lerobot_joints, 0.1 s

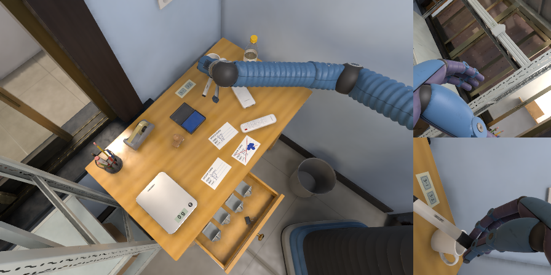R joints 24 58 -9 91 9 -90 23, 653 -826 969, -29 -49 -82, 81 -59 6, 17, tips 14 26 145, 23 57 143, 6 58 142, -10 52 137. L joints 18 15 -15 119 33 -34 91, 723 55 1136, 36 -92 17, -93 -36 4, 116, tips 15 27 139, 23 -111 142, 6 -111 142, -11 -111 137. Torso joints 440. Camera 698 -185 1788, 1 -38 -92, -100 8 -4
{"right_j1.pos": 23.7, "right_j2.pos": 57.8, "right_j3.pos": -9.0, "right_j4.pos": 90.9, "right_j5.pos": 9.3, "right_j6.pos": -89.9, "right_j7.pos": 23.2, "right_grip.pos": 15, "right_thumb_x.pos": 14.4, "right_thumb_y.pos": 25.6, "right_thumb_z.pos": 144.9, "right_index_x.pos": 23.0, "right_index_y.pos": 56.8, "right_index_z.pos": 142.7, "right_middle_x.pos": 6.2, "right_middle_y.pos": 58.4, "right_middle_z.pos": 142.3, "right_ring_x.pos": -10.2, "right_ring_y.pos": 51.7, "right_ring_z.pos": 137.5, "left_j1.pos": 17.6, "left_j2.pos": 14.7, "left_j3.pos": -14.6, "left_j4.pos": 118.9, "left_j5.pos": 32.9, "left_j6.pos": -33.7, "left_j7.pos": 90.8, "left_grip.pos": 100, "left_thumb_x.pos": 15.1, "left_thumb_y.pos": 26.8, "left_thumb_z.pos": 138.8, "left_index_x.pos": 23.1, "left_index_y.pos": -110.9, "left_index_z.pos": 142.2, "left_middle_x.pos": 6.0, "left_middle_y.pos": -110.8, "left_middle_z.pos": 142.1, "left_ring_x.pos": -10.6, "left_ring_y.pos": -111.5, "left_ring_z.pos": 137.5, "t1.pos": 439.6}

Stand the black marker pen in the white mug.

{"right_j1.pos": 26.6, "right_j2.pos": 59.2, "right_j3.pos": -13.8, "right_j4.pos": 88.4, "right_j5.pos": 4.6, "right_j6.pos": -88.5, "right_j7.pos": 18.9, "right_grip.pos": 2, "right_thumb_x.pos": 16.3, "right_thumb_y.pos": 41.7, "right_thumb_z.pos": 144.4, "right_index_x.pos": 21.2, "right_index_y.pos": 45.7, "right_index_z.pos": 138.5, "right_middle_x.pos": 6.0, "right_middle_y.pos": 52.4, "right_middle_z.pos": 140.0, "right_ring_x.pos": -10.2, "right_ring_y.pos": 51.6, "right_ring_z.pos": 137.5, "left_j1.pos": 17.6, "left_j2.pos": 14.7, "left_j3.pos": -14.6, "left_j4.pos": 119.0, "left_j5.pos": 33.0, "left_j6.pos": -33.7, "left_j7.pos": 90.8, "left_grip.pos": 100, "left_thumb_x.pos": 15.0, "left_thumb_y.pos": 26.8, "left_thumb_z.pos": 138.8, "left_index_x.pos": 23.1, "left_index_y.pos": -110.9, "left_index_z.pos": 142.2, "left_middle_x.pos": 6.0, "left_middle_y.pos": -110.8, "left_middle_z.pos": 142.1, "left_ring_x.pos": -10.6, "left_ring_y.pos": -111.5, "left_ring_z.pos": 137.5, "t1.pos": 439.6}
